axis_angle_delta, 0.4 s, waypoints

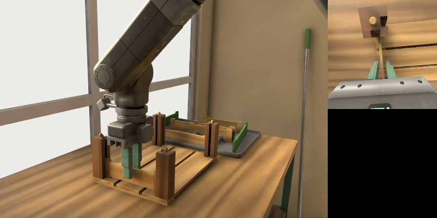R 483 319 51, 0 0 -100, 62 -79 0, 21. Base. Camera -106 479 331, 91 -36 -22, -37 -93 2

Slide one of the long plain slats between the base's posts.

position: 0.4 -0.5 5.1; rotation: 0.56 -0.62 -0.55 0.1
base: 0.0 0.0 0.0
